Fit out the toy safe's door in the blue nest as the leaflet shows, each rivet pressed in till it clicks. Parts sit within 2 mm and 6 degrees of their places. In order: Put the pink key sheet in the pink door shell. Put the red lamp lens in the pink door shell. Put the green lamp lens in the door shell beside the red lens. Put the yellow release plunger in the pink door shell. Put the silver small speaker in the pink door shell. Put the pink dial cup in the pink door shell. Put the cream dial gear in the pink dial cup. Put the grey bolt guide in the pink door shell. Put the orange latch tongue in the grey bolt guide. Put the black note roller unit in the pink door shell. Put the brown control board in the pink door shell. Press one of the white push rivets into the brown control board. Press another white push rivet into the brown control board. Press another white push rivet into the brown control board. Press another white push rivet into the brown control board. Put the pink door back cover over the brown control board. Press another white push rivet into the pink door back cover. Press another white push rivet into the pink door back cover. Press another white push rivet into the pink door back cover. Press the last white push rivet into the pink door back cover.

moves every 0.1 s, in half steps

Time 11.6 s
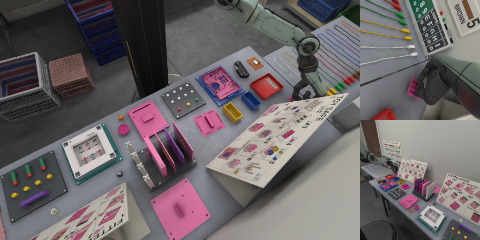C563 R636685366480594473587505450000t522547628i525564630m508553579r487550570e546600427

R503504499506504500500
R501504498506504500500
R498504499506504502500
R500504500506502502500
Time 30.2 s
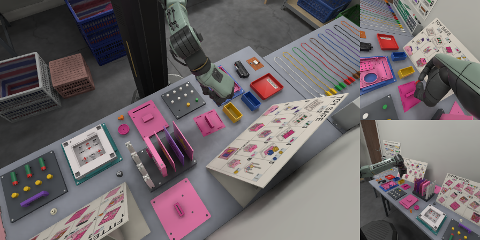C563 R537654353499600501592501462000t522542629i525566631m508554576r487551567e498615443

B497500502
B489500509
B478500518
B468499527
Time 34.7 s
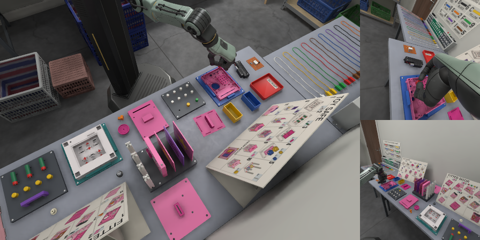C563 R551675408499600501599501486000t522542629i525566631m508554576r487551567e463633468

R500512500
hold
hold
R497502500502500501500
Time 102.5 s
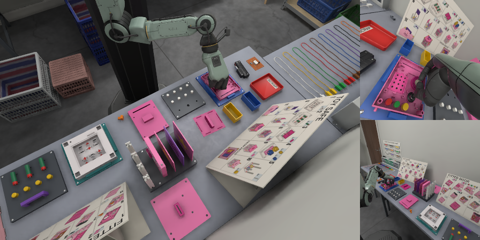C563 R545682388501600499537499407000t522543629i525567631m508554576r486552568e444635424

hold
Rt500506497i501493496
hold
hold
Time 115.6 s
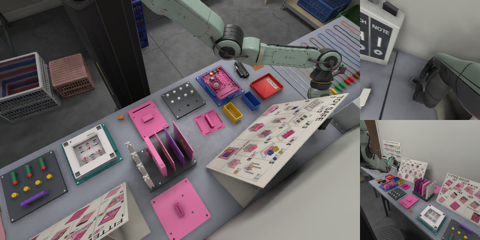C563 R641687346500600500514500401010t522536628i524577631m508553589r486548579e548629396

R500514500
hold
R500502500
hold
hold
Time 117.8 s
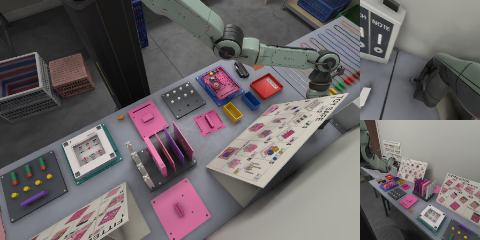C563 R641688346501600500514500401002t522540629i525569631m508553579r486549571e548629396

R501478503m500501497r500501497
R504464512500502500500
R508454528499504502500
R516452554499506502500r500502499
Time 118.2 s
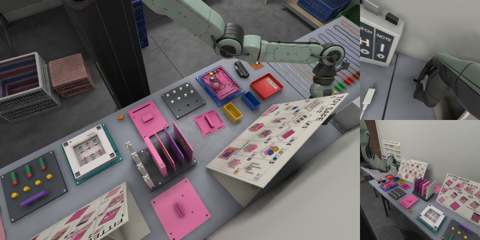C563 R642681349500600500512500401002t522540629i525569631m508554576r486550568e549628398

R520458574499506502500
R506468584499506502500
R485474583500508500500
R461482571500506500500
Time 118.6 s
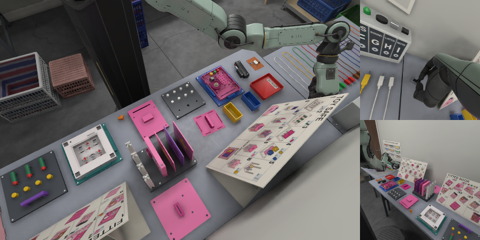C563 R643673367500600500507500400002t522540629i525569631m508554576r486552568e551627407

R447488558
R435492548499502502500
R428494545501502503500
R432496539501502503500
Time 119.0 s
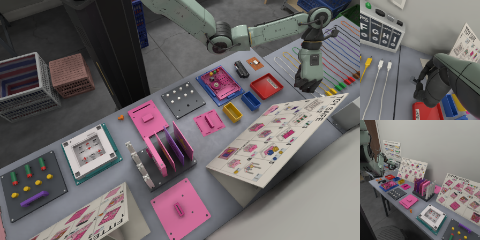C563 R630670379501600499505499400002t522540629i525569631m508554576r486552568e542641413

R446498530
R466500518501502503500
hold
R498500499
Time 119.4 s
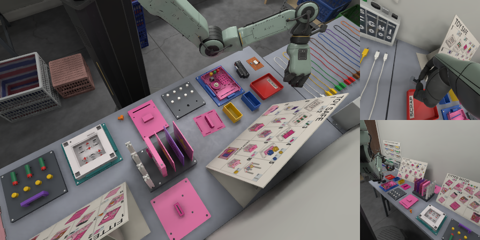C563 R622670384501600499504499400002t522540629i525569631m508554576r486552568e537646415

R499500497
R499500497499500502500
R498496499
R500490500e500492500
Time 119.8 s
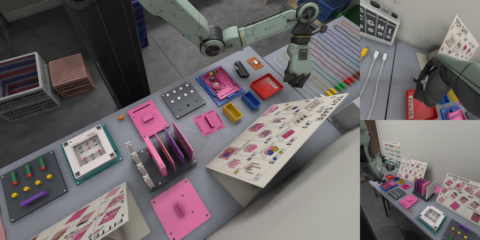C563 R622670384500600499504499400002t522540629i525569631m508554576r486552568e537646415

R500482500e500482500
R500474500e498472499
R500466500e498464499
R500458500e500460500
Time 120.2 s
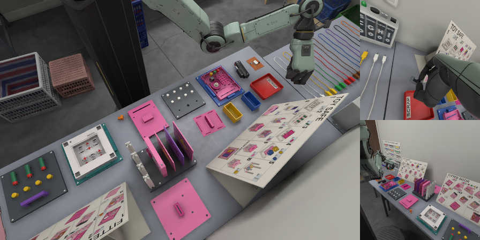C563 R622664384500600499504499400002t522540629i525569631m508554576r486552568e537640415

R500452500e503458499
R500450500e503458499
R500456500e500460500
R500462500e498462499
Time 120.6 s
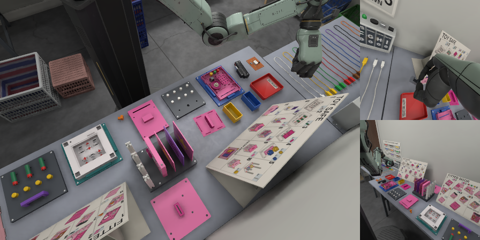C563 R622653384500600499504499400002t522540629i525569631m508554576r486552568e538630415

R500462500e498462499
R500462500e498462499
R500460500e498462499
R500462500e498462499
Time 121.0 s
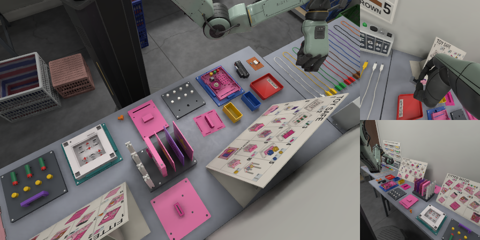C563 R622644384500600499504499400002t522540629i525569631m508554576r486552568e538622415

R500460500e498462499
R498462499e498462499
R500462500e498462499
R500464500e498462499
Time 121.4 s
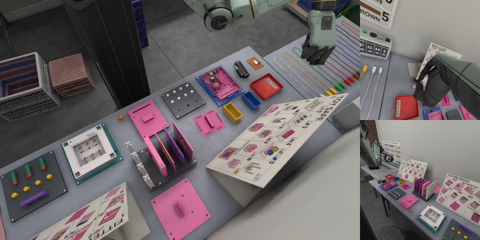C563 R622636384500600499504499400002t522540629i525569631m508554576r486552568e537613415

R500460500e500460500
R500458500e500460500
R500458500e500460500
R500460500e498460499
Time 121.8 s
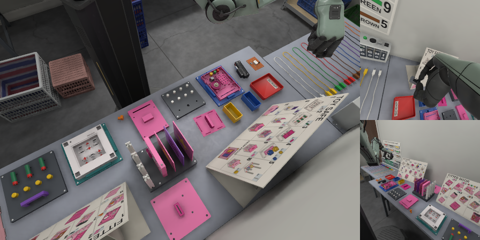C563 R622627384500600499504499400002t522540629i525569631m508554576r486552568e538604415

R500460500e498460499
R500462500e498462499
R500462500e498462499
R500460500e498462499
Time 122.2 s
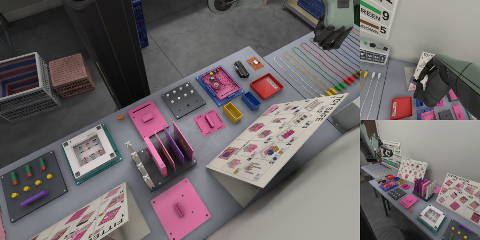C563 R622618384500600499504499400002t522540629i525569631m508554576r486552568e538595415

R500460500e498462499
R498460499e498462499
R498462499e498462499
R501462498e498462499
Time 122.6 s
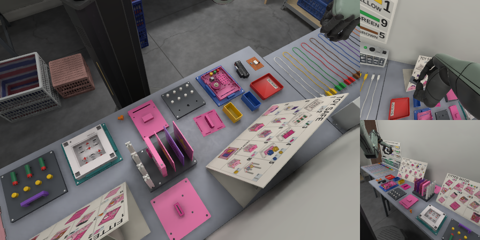C563 R622609384500600499504499400002t522540629i525569631m508554576r486552568e537586415

R501468498e498462499
R500476500e496468501
R500484500e496480501
hold
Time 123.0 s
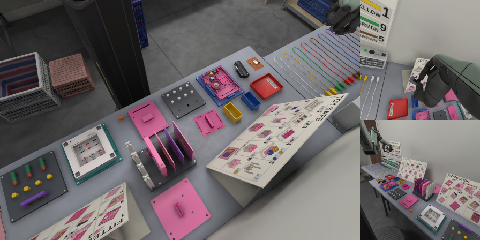C563 R622604384500600499504499400002t522540629i525569631m508554576r486552568e537579415

hold
hold
hold
hold
B500500498
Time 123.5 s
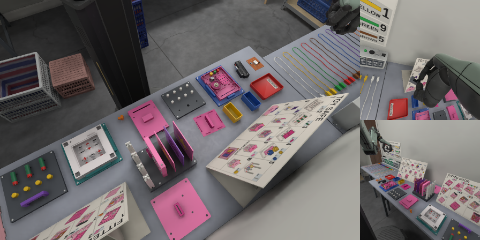C563 R622603384500600499504499400002t522540629i525569631m508554576r486552568e537579415

B500500494
B499500489
B498500484
B498500479
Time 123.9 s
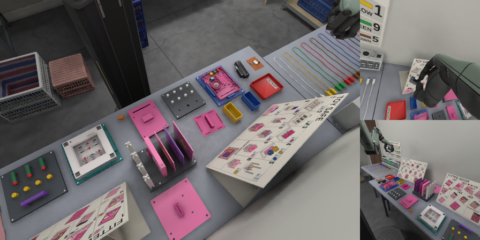C563 R620603377499600499500499400002t522540629i525569631m508554576r486552568e536579413

B498500475
B498500471
B497500467
R499500498 B496500463
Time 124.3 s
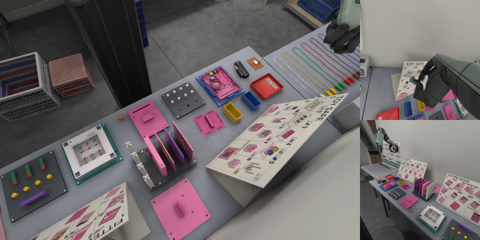C563 R613603362499600499491499400002t522540629i525569631m508554576r486552568e534579406

B496500459
R498498500 B496500455
B496500451
B496500448
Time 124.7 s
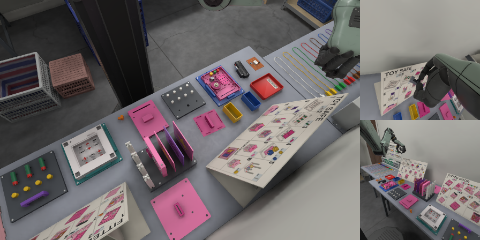C563 R600603340499600499476499403002t522540629i525569631m508554576r486552568e528579395

R500500498 B495500445
B495500442
B495500440
B494500438
